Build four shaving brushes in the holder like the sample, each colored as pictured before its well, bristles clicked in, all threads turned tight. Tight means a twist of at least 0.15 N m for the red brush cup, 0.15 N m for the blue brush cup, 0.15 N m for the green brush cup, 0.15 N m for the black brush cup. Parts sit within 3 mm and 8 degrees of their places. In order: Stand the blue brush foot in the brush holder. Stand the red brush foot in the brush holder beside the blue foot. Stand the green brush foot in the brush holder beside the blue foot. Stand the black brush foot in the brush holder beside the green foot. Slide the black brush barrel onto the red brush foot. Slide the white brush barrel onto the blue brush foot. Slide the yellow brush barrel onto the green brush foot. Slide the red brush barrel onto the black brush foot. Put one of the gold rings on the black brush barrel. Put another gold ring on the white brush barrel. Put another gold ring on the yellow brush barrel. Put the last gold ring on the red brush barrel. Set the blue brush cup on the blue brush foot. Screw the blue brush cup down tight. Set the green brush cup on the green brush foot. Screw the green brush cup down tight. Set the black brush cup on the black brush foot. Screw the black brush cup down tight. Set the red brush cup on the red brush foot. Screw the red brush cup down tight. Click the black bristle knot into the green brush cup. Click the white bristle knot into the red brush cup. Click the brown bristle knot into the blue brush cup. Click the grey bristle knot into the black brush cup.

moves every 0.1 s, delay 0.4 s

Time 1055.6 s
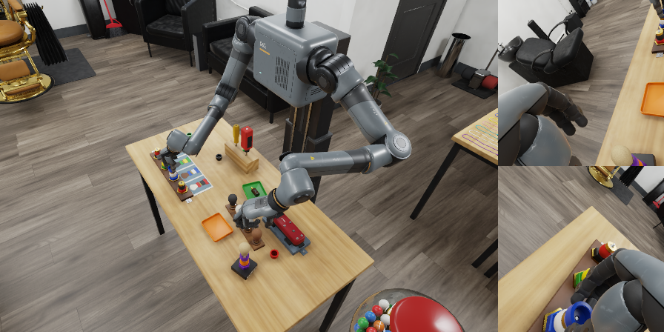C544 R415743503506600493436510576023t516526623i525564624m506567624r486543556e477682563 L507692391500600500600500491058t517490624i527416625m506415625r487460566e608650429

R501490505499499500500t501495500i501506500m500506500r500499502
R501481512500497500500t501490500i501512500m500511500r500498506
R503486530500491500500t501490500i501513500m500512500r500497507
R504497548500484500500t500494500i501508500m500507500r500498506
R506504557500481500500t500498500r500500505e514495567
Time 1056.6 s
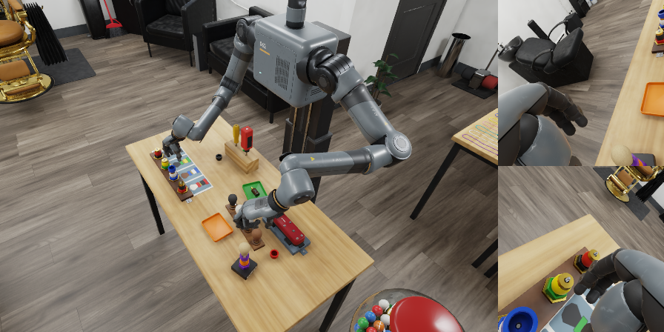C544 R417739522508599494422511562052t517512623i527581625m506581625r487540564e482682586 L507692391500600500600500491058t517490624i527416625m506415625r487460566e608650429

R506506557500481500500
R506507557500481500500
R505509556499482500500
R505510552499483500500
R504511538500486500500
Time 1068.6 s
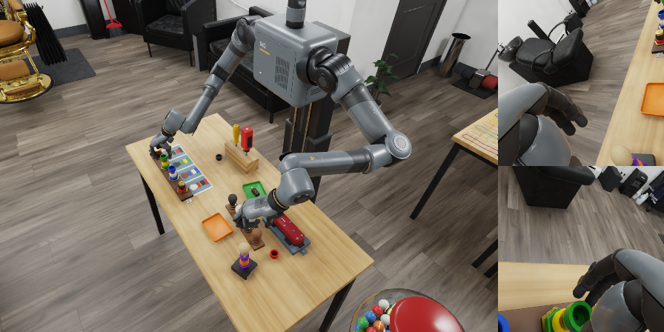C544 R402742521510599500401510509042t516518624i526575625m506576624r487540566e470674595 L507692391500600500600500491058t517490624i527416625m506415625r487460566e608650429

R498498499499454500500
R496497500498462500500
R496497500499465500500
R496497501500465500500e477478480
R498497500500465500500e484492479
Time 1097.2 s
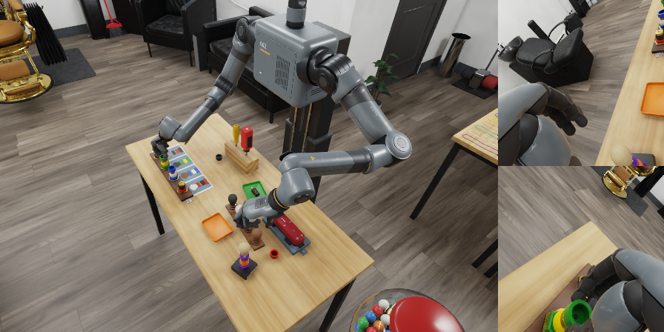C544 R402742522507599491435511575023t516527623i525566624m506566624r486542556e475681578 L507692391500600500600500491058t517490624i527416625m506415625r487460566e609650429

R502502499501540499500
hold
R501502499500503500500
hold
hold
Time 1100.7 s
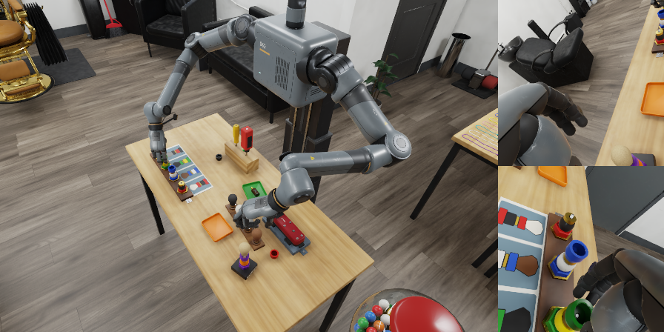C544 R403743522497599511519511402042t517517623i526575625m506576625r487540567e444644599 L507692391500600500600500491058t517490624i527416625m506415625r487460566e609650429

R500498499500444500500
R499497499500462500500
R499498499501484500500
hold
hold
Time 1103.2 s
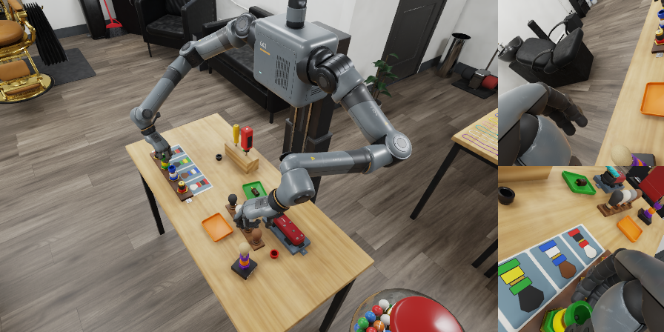C544 R403743521492599508571511430023t516526623i525565624m506566624r487540562e440648584 L507692391500600500600500491058t517490624i527416625m506415625r487460566e608650429

R500503499499539500500e520513521
R499503500499539500500r500501499e528526520
R500503499499541500500e538540514
R499502499500547500500
R498502501501552500500
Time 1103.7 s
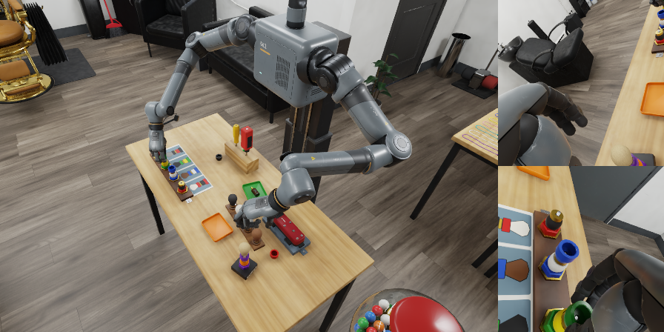C544 R403743521501599511491511401023t516526623i525565624m506566625r487541558e444644600 L507692391500600500600500491058t517490624i527416625m506415625r487460566e609650429

R498502501501554500500
R498502501501556501500
R499502502501555501500
R500502502501549500500
R500502501501538500500
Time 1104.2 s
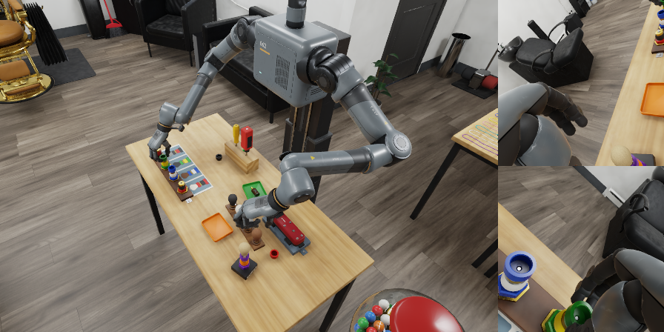C544 R402743521509599506419511442023t516526623i525565624m506567625r487542557e463663605 L507692391500600500600500491058t517490624i527416625m506415625r487460566e608650429

R500502501501530500500
R500502502501528500500t510548474i498475490r500501499
R500502502501528500500
R500502501501527500500
R501502501501527499500e499503476
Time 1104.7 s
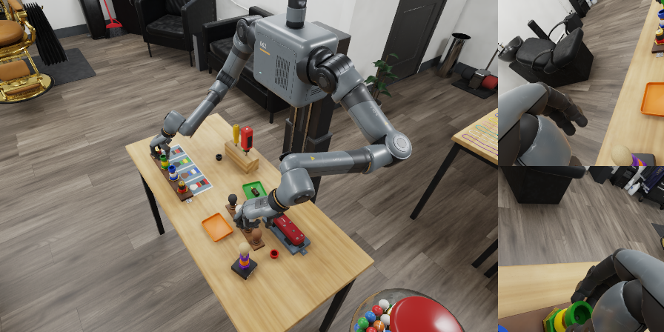C544 R402743521510599497403511523023t515526623i525565624m506567625r487542557e477679589 L507692391500600500600500491058t517490624i527416625m506415625r487460566e609650429

R501502501500527499500
R501502501500528500500
R501502501501528499500
R501502500501522499500e493498482
R501502500500511499500
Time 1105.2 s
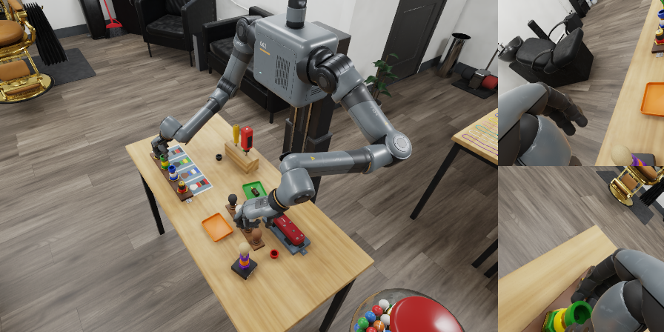C544 R402743521507599492426511567023t516526623i525565624m506567625r486543556e478683576 L507692391500600500600500491058t517490624i527416625m506415625r487460566e609650429

R501502501500504500500
hold
hold
R501502501500510499500t512548473
R501502501500520499500
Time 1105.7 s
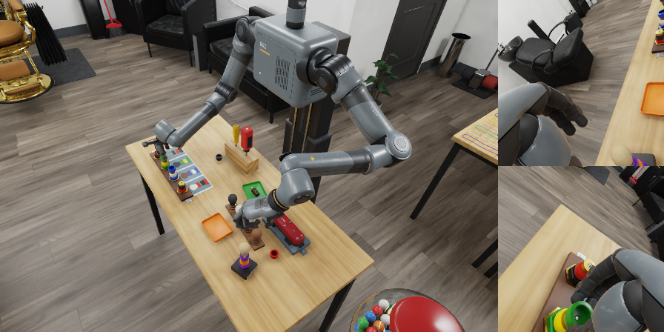C544 R402743522504599490454511588023t514526623i525565624m506567625r486543556e477683567 L507692391500600500600500491058t517490624i527416625m506415625r487460566e609650429

R501502501500524499500
R502502501500523499500
R502502500500515499500
hold
hold
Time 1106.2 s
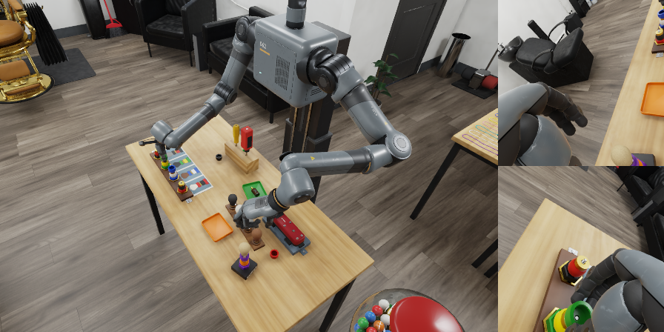C544 R402743522503599490467510594023t515526623i525565624m506567624r486543556e476682563 L507692391500600500600500491058t517490624i527416625m506415625r487460566e609650429

hold
R500500500500500500500
hold
hold
hold
R501501500t511543479i498478491m500477489
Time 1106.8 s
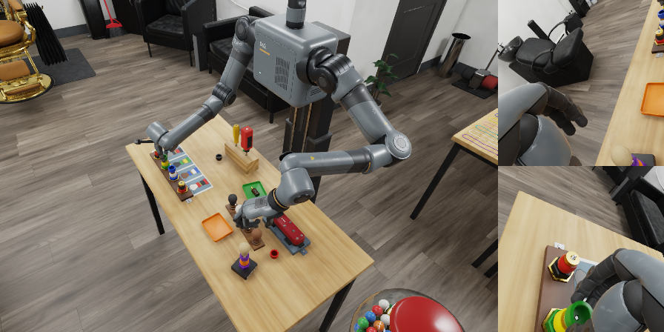C544 R402743522501599490487510599023t515526623i525565624m506567625r486543556e475681557 L507692391500600500600500491058t517490624i527416625m506415625r487460566e609650429

R501502500499502499500t505520494i499490497m500490496
R501502500499501499500t499500500i500501500m500500501
Rt500499500m500501500
Rt501499500i500502500m500501500
R501499500500500499500t501499500i500502500m500502500
R500490500500497500500t501497500i500504500m500504500
R501480501500492500500t501491500i501510500m500510500r500499504
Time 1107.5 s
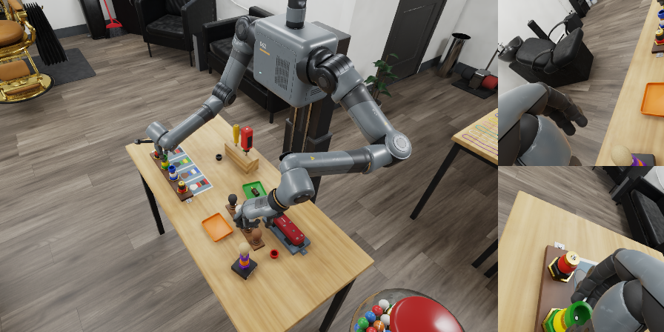C544 R402743522501599490487510599025t515525623i525565624m506567625r486543556e475681557 L507692391500600500600500491058t517490624i527416625m506415625r487460566e609650429

R505475502500483500500t501488500i501514500m500513499r500499505
R509476503500474500500t501492500i501509500m500508499r500499505
R515481504499469500500r500499505
R520486505499468500500r500499505e515504543
R523490506500468500500r500499504e514500545
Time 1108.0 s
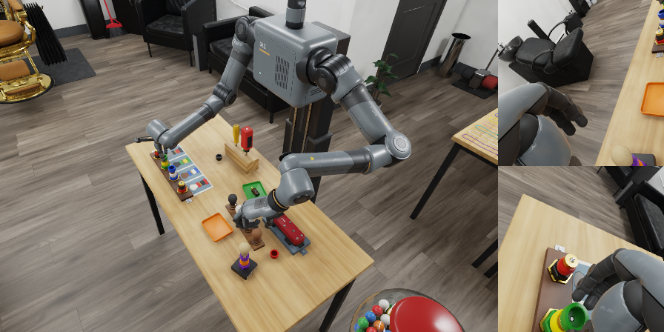C544 R403739522502599490481511598036t516520623i526572625m506573625r486543557e476682559 L507692391500600500600500491058t517490624i527416625m506415625r487460566e609650429

R525493506500467500500e515497545
R525496506499468500500e515494544
R525498507499469500500t500501500e513491544
R526499507500468500500e511487544
R526499507500468500500r500500501e510483543
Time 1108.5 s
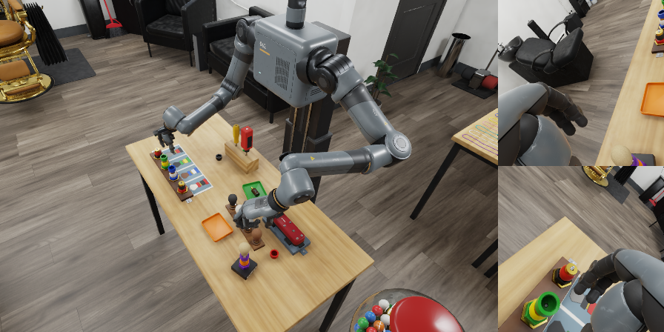C544 R410730524507599492437511577053t516512623i527581625m506581624r487541565e483684579 L507692391500600500600500491058t517490624i527416625m506415625r487460566e608650429

R525499506499468500500e508479541
R525500506499468499500e505476540
R525500507499469499500e502473538
R526500507499469500500e499470535
R525500507499469500500
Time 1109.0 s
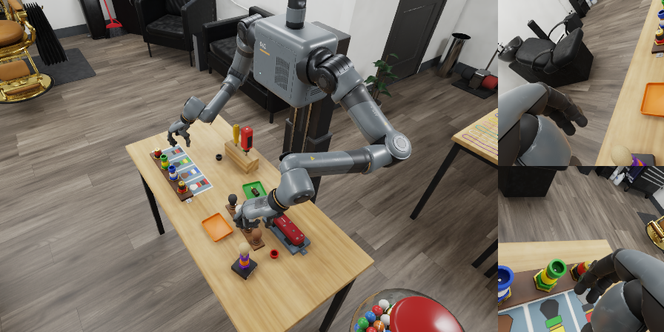C544 R424728528510599497404510527052t517512623i527581625m506581624r487541566e490678603 L507692391500600500600500491058t517490624i527416625m506415625r487460566e608650429

R525500507499468500500
R525500507499468500500
R526500507500468500500
R525501507500469499500
R525503507499469499500
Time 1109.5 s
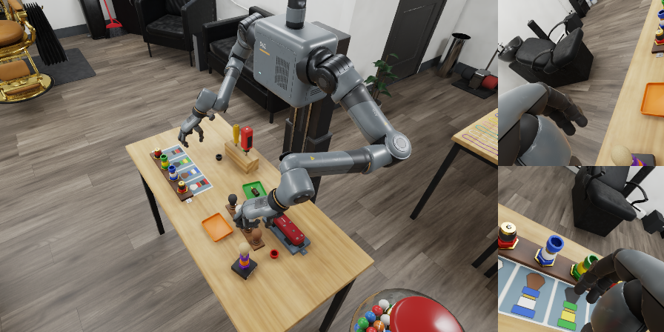C544 R439728532510599504408510462052t517512623i527581625m506581624r487541567e490663623 L507692391500600500600500491058t517490624i527416625m506415625r487460566e608650429

R524507507499468500500
R523510506499468500500
R520514505500469500500
R517517505500469500500
R513521504500468499500
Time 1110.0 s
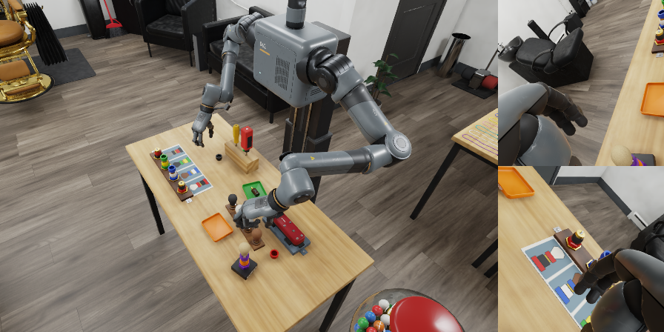C544 R451728535506599508441510420052t517512623i527581625m506581624r487541567e483644633 L507692391500600500600500491058t517490624i527416625m506415625r487460566e609650429

R510524503500468499500
R506525502499469500500
R504525502499470500500
R502522501500473500500
R500518500501478500500
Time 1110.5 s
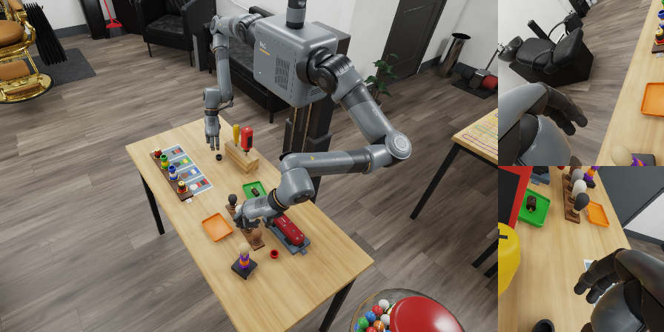C544 R464737538500599510503510401052t517513623i527581625m506581624r487541567e467634629 L507692391500600500600500491058t517490624i527416625m506415625r487460566e609650429

R499511500501487500500
R499503500500495500500
hold
hold
hold
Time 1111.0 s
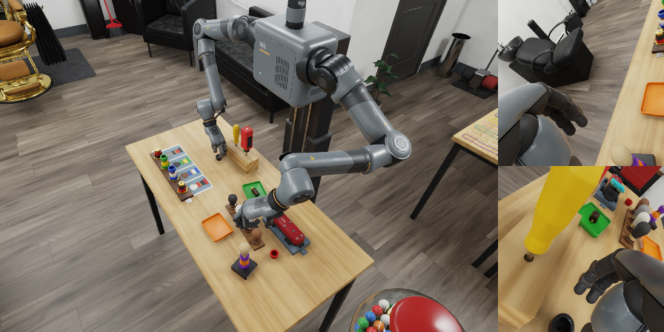C544 R466749539495600508552510415052t517513623i527581625m506581624r487541567e451634615 L507692391500600500600500491058t517490624i527416625m506415625r487460566e609650429

hold
R500500499
R501500499e509507507
Re517514512
Re519513514
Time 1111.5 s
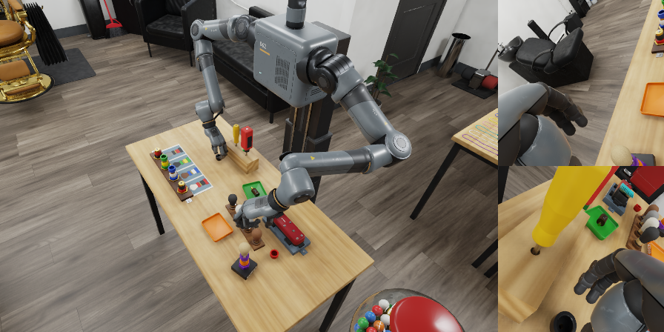C544 R466750539495600508556510418052t517513623i527581625m506581624r487541567e449634614 L507692391500600500600500491058t517490624i527416625m506415625r487460566e609650429

Re520515512
Re522516512
Re523517511
Re524517510
R500500500e527519509
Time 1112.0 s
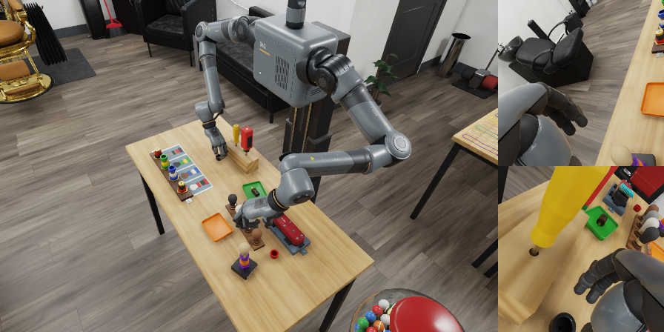C544 R466750539495600508556509418052t517513623i527581625m506581624r487541567e454638618 L507692391500600500600500491058t517490624i527416625m506415625r487460566e608650429

R500500499e530521507
Re532522505
Re534523503
Re526517501
hold
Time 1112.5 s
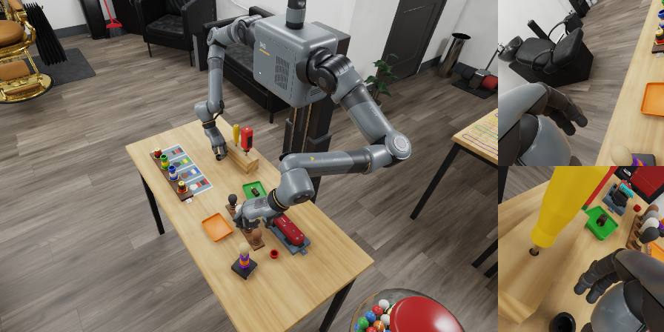C544 R466750539495600508556509418052t517513623i527581625m506581624r487541567e467647624 L507692391500600500600500491058t517490624i527416625m506415625r487460566e609650429

hold
hold
R499505502500500501500t500502500i500498500m500498500
R499509503t500505500
R499514503t501518498i499491499m500492499r500500498
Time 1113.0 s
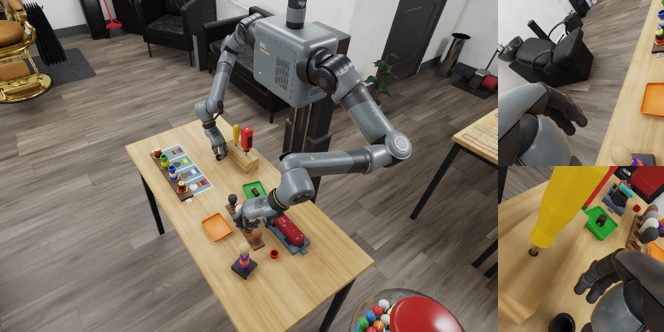C544 R466750539495600508556510417052t517513623i527581625m506581624r487541567e481656625 L507692391500600500600500491058t517490624i527416625m506415625r487460566e608650429

R499518502t500503500i500498500m500499500r500499500
R499516501t501514498i499492499m500492499r500500498
R499511501t500492501i500503501m500502501r500500501
R500506500
hold
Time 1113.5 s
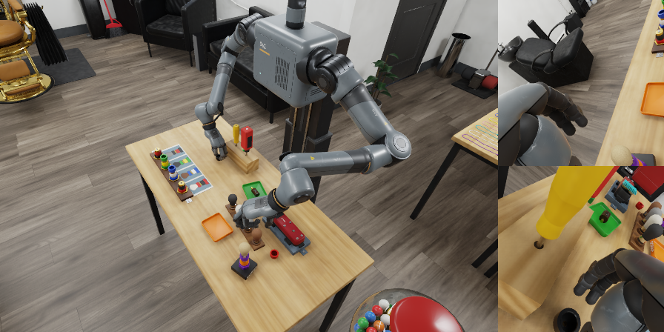C544 R466753540494599508556510417043t517519623i526578624m506578624r487541567e481657624 L507692391500600500600500491058t517490624i527416625m506415625r487460566e609650429

Ri500501500
hold
hold
hold
R500500501
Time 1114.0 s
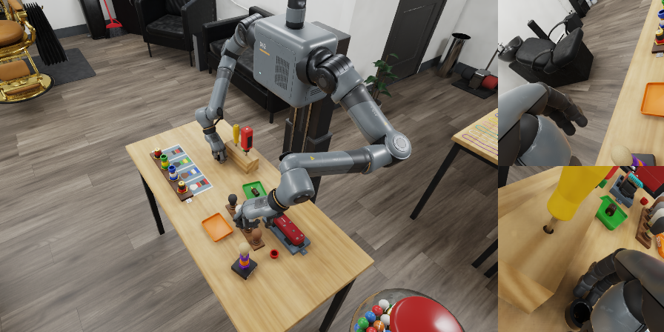C544 R465759540494600508556510417044t517517624i526577625m506577625r487540567e481660623 L507692391500600500600500491058t517490624i527416625m506415625r487460566e609650429

hold
R500500501
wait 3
R501500498501498500500t500506500i499494500m500495500
R502499496
R502499496i499494500m500495500
Rt500505500i499494500m500495500
R501500500500501500500t500504500i499494500m500495500
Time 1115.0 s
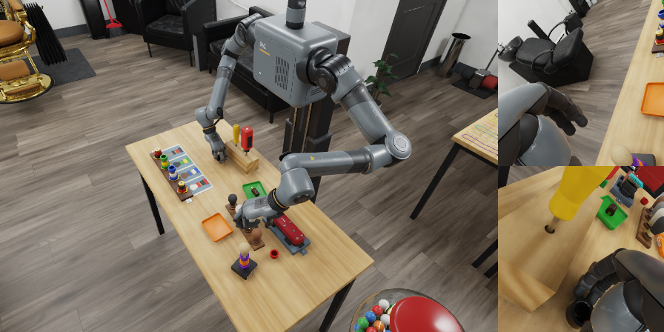C544 R465759540494599508556510418045t517516624i526577625m506577625r487540567e481660623 L507692391500600500600500491058t517490624i527416625m506415625r487460566e609650429

Rt500504500i499493500m500495500
Rt500499500i500498500m500495500
Ri500499499m500495500
Rt501507498i500495498m500498499r500500499
Rt501515497i499492498m500498498r500500497
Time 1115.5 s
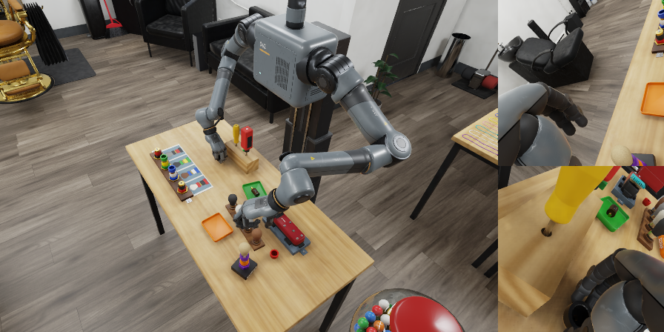C544 R466759539494599509557511418029t517523624i525568625m506570625r487540567e481660622 L507692391500600500600500491058t517490624i527416625m506415625r487460566e609650429

Rt501513498i499494499
Rt501512498i499493499m500496499r500500497
Ri499492498m500495499r500500497
R498498500r500500497
R492489500500496500500t501512497m500495498r500500497
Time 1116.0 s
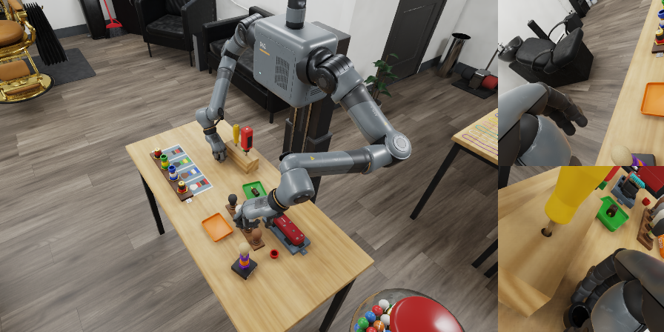C544 R466759539494599509556511418026t517524623i525566625m506567624r487540565e481660622 L507692391500600500600500491058t517490624i527416625m506415625r487460566e609650429

R483480500500490500500r500500497
R466478501500481500500
R448481501500474500500t502513497i499492498r500501497e461492482
R440483501500471500500t502515497i499491498m500494498e461496474
R438484501500470500500t502516496i499490497
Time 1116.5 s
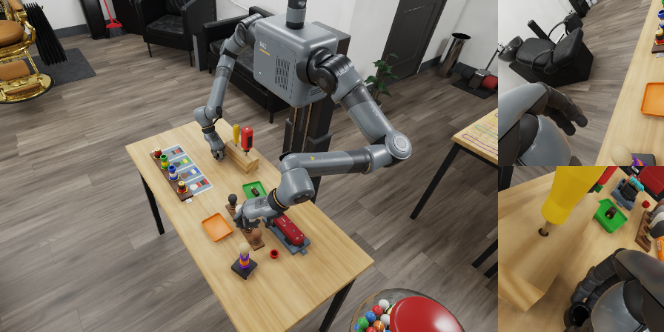C544 R464755539493599509560511421026t516524624i525566625m506567625r487541561e480659622 L507692391500600500600500491058t517490624i527416625m506415625r487460566e609650429

R438484501500469500500r500501499
R439484500500469500500
R439484501500470500500r500501499
R438485501501470500500
R439487501501471501500
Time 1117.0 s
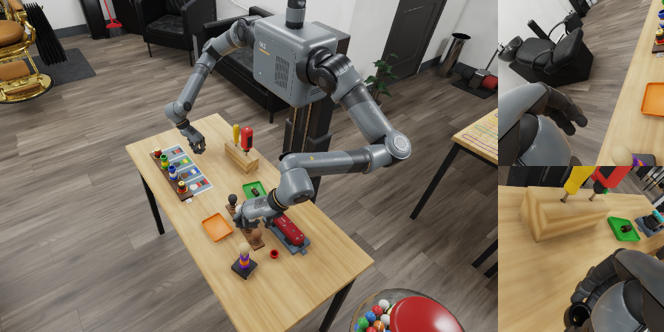C544 R435745540490599504590511459025t516524623i525565625m506567624r487542557e461655612 L507692391500600500600500491058t517490624i527416625m506415625r487460566e609650429

R442488501501472501500
R453496501501476501500
R467503501501482501500
R483505501501490501500
hold
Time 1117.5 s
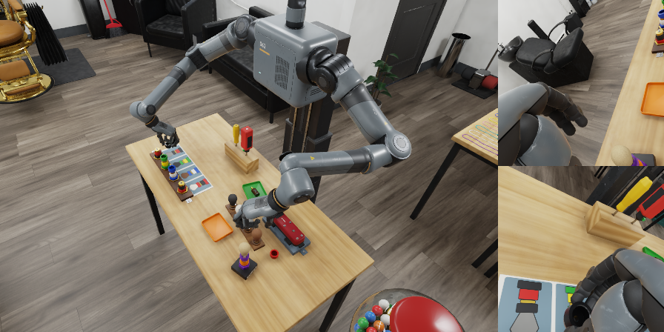C544 R406738540490599499599510508025t516524623i525565625m506567624r486543556e445653590 L507692391500600500600500491058t517490624i527416625m506415625r487460566e609650429

R500501501500500501500
hold
hold
hold
R500501500
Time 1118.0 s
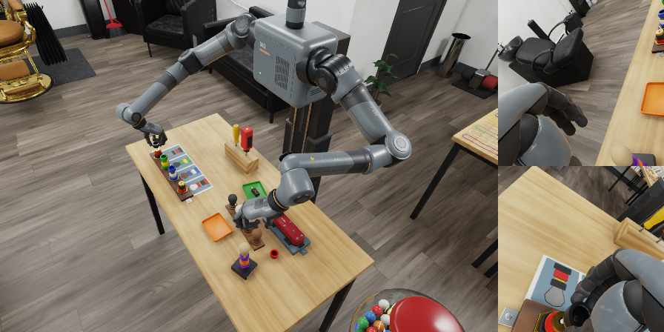C544 R391737540491600497593510535025t516524623i525565625m506567624r486543556e440651573 L507692391500600500600500491058t517490624i527416625m506415625r487460566e609650429

R499502500500500499500
R499504501
R499505501501500498500
R500506501
R499505500
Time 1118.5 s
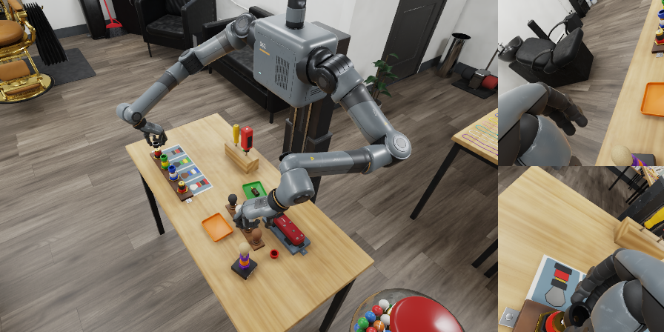C544 R391738540490599497593510534025t516524623i525565625m506567624r486543556e440651574 L507692391500600500600500491058t517490624i527416625m506415625r487460566e609650429

R499505500
R500504500
R501504501
R500505500
R500505500
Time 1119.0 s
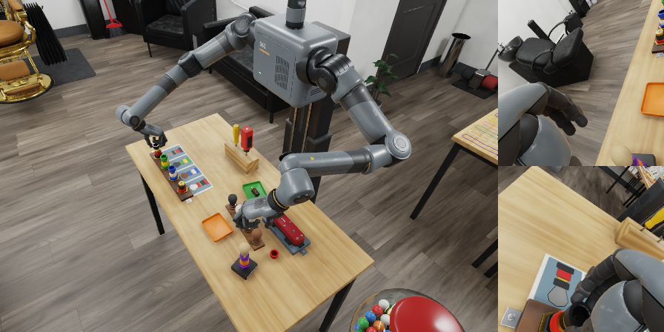C544 R390741540493600498594508534025t516524623i525565625m506567624r486543556e440652569 L507692391500600500600500491058t517490624i527416625m506415625r487460566e609650429

R500500500
hold
hold
R500500500t503516496
hold
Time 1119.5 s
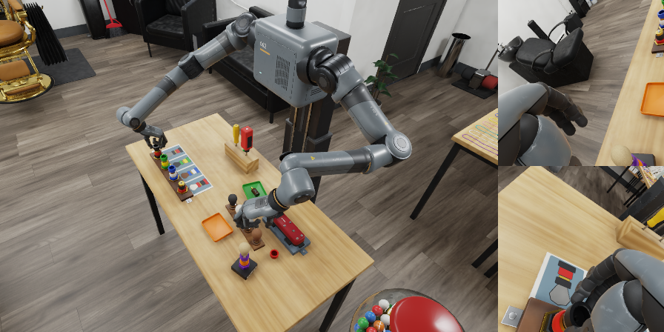C544 R390742540493600498594508534025t516524623i525565625m506567624r486543556e440653566 L507692391500600500600500491058t517490624i527416625m506415625r487460566e609650429

hold
R501502500500524500500t503521494i499488496m500491496r500500501
R501503500499548500500t505536486i498480493m500484493r500500502
R501503499499556500500t508549475i498473488m500477489r500500501
R501502499500557500500t508549474i498473488
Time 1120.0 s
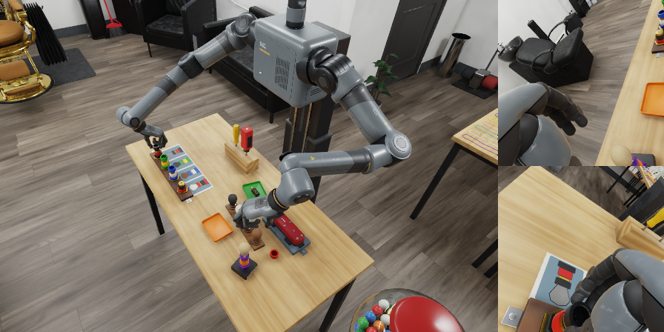C544 R390742541493600498594508534025t517524623i525565625m506567624r486543556e440653567 L507692391500600500600500491058t517490624i527416625m506415625r487460566e609650429

R500502499500558500500i498472488m500477489r500500499e513506547
R499502499499558500500
R499502499499558500500
R498502500499557500500
R498502500499556500500
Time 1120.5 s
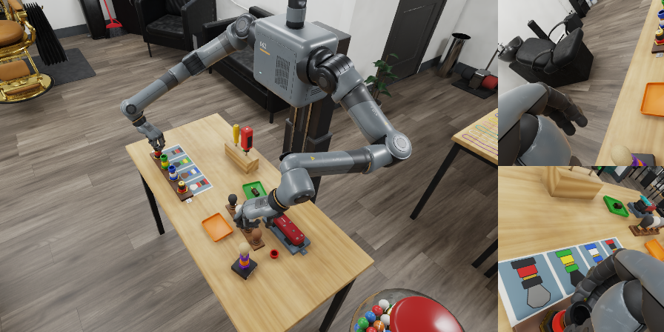C544 R391742540493600505587509451023t517526623i525564624m506566624r486543557e442655577 L507692391500600500600500491058t517490624i527416625m506415625r487460566e609650429

R498503500500555500500
R498502500500551500500e531511525
R499502501499548500500
R499502501499548501500e536526505
R498502501500549501500
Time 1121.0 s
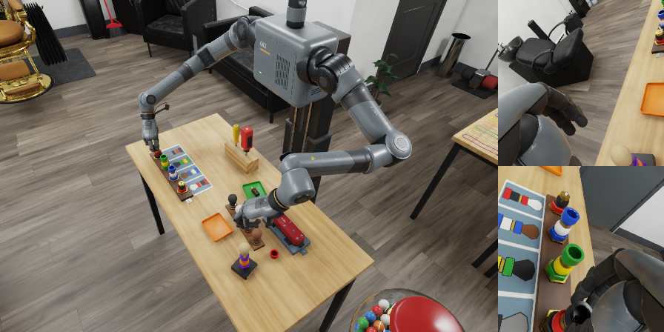C544 R390742540500600508500508400023t517526623i525565625m506566624r486543557e454657602 L507692391500600500600500491058t517490624i527416625m506415625r487460566e608650429

R499502501501551500500
R499502501501555500500
R499502502501557500500
R499502502501558500500
R499502502501557500500e508518448
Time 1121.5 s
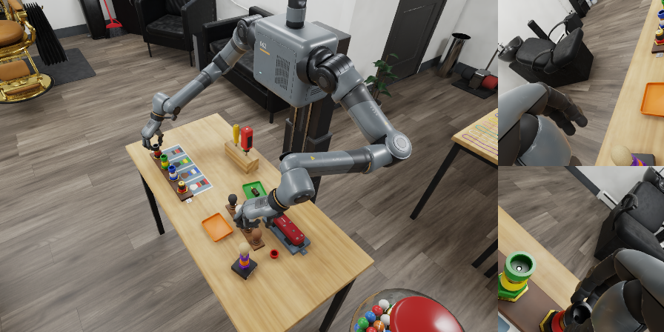C544 R390742540507600504420508440023t517526623i525565625m506566624r486543557e472668608 L507692391500600500600500491058t517490624i527416625m506415625r487460566e609650429

R500502502502558500500
R501502502502558499500e487503451
R501503501501557499500e475495462
R501503502501558499500e468489468
R502502502501558499500e466485467
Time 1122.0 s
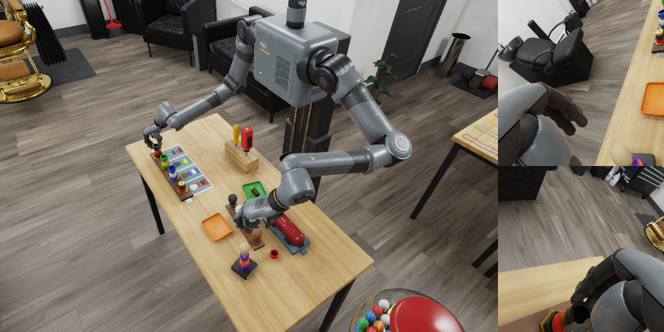C544 R389742540507600495409508540023t517526623i525565625m506566624r486543557e485683585 L507692391500600500600500491058t517490624i527416625m506415625r487460566e609650429

R502502502501558499500
R502502502500558499500
R502502501500558499500
R502502500500558498500
R502502499500543498500
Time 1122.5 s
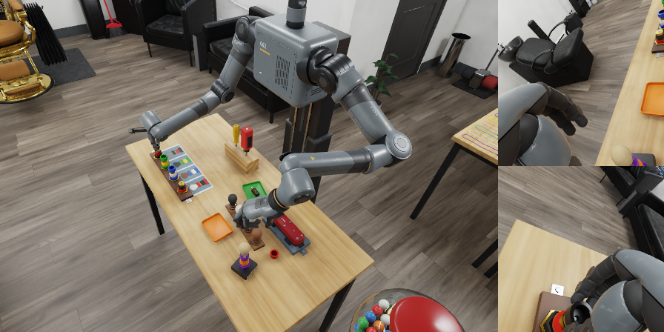C544 R390742541500600492490508599023t517526623i525565625m506566624r486543557e473681564 L507692391500600500600500491058t517490624i527416625m506415625r487460566e609650429

R501502499500520499500
hold
hold
hold
Rt507547476i498473488m500478489
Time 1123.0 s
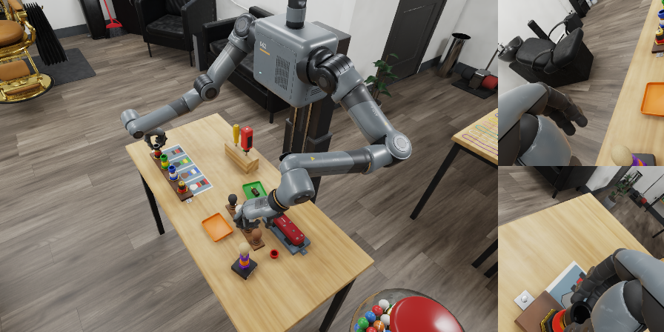C544 R390742541494600494570508571023t517526623i525565625m506566624r486543557e457667547 L507692391500600500600500491058t517490624i527416625m506415625r487460566e609650429

R500501501500499500500t503524492i499486496m500489496
R500499501500498500500t500499500i500500501m500499500
Ri500501500m500501500
Rt500499500i500501500m500502500
R500500500500499500500t500500499i500502499
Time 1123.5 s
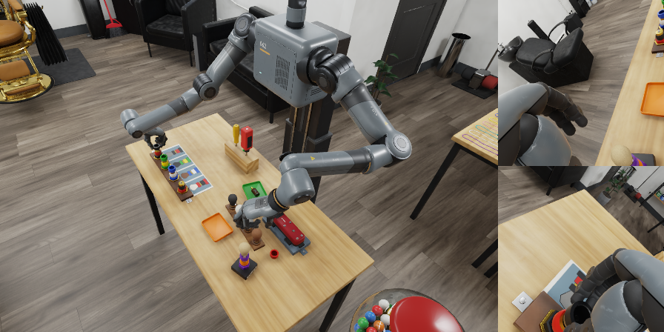C544 R390742541494600495573508567023t517526623i525565625m506566624r486543557e456666547 L507692391500600500600500491058t517490624i527416625m506415625r487460566e608650429

R500500500500495500500t500498500i500503500m500503500
R499500500499477500500t500493500i501509500m500510500r500499504
R499500501499457501500t500492500i501509500m500510500r500499505
R499500501499447501500t500496500i501506500m500505500r500499505
R499500500498444501500r500499505
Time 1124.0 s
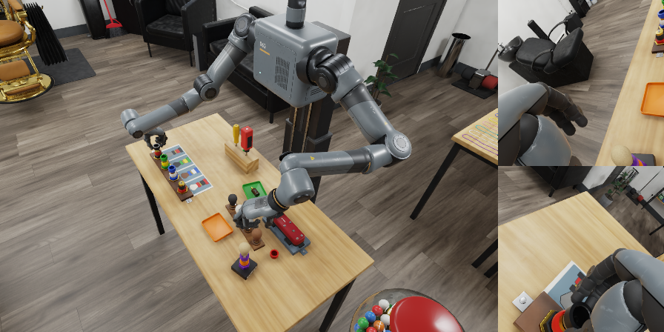C544 R391742541494600495572508569029t517522623i525567625m506569624r486543557e457667547 L507692391500600500600500491058t517490624i527416625m506415625r487460566e608650429

R499500499498443501500t500502500m500498500r500499505e529521543
R499500499499443500500
R499500499500443500500
R499500499499443500500r500500501e516503552
R499500499499443500500
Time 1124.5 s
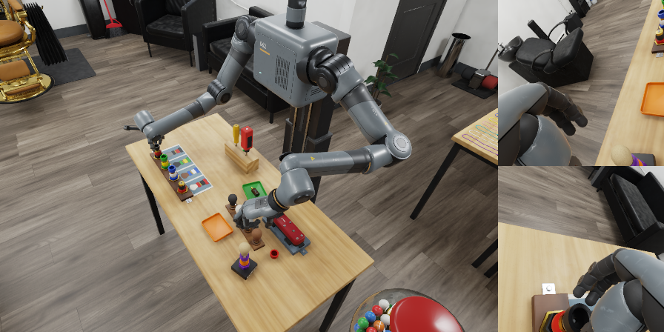C544 R390742541501599490496510599044t517516623i526576625m506577624r487541563e470678557 L507692391500600500600500491058t517490624i527416625m506415625r487460566e609650429

R499500499499442501500
R499500499499444501500e498484550
R499500499499444500500
R499499499499443500500
R499499500498444500500
